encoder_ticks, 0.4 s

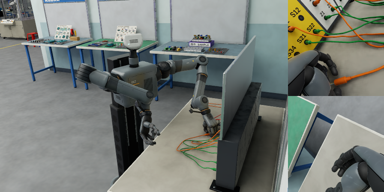R joints 123 78 -125 128 -125 65 61, 547 -242 204, 97 5 -24, -17 -55 -82, 36, tips 17 21 124, 26 73 125, 6 73 124, -13 40 67. L joints 61 87 -99 127 19 -39 85, 504 238 3, 0 1 -100, -99 17 1, 14, tips 18 -25 108, 26 -68 109, 6 -43 74, -13 -40 66. Torso joints 659. Base. Camera 1465 -947 921, -75 54 -39, 60 80 -6
3449,2937,626,3505,631,2791,2740,36,17,21,124,26,73,125,6,73,124,-13,40,67,2738,3037,922,3493,2267,1609,3010,14,18,-25,108,26,-68,109,6,-43,74,-13,-40,66,659,0,0,2048

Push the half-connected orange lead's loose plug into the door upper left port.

3448,2935,626,3504,631,2791,2740,36,17,21,124,25,74,125,6,74,125,-13,40,68,2727,3025,924,3480,2251,1612,3020,12,17,-27,107,26,-65,109,6,-43,75,-13,-40,66,658,0,0,2048
